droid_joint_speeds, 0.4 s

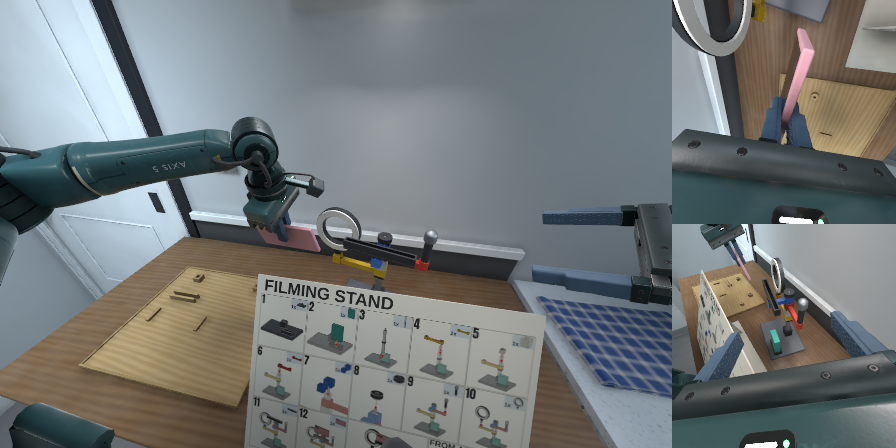R joints 29 45 11 126 -83 82 -26, 417 -206 350, 47 80 -37, 88 -42 21, 110. L joints 110 51 -96 109 -90 87 -40, 485 218 256, 29 2 -96, -95 13 -28, 8. Torso joints 491. Base. Camera 117 20 531, 83 19 -53, 22 -97 0

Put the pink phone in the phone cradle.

[0.00, 0.00, 0.00, 0.00, 0.00, 0.00, 0.00, 0.00, 0.10, -0.96, 0.14, -0.78, 0.41, 0.44, 0.10, 1.00, 0.000, 0.000, 0.000, 0.000]
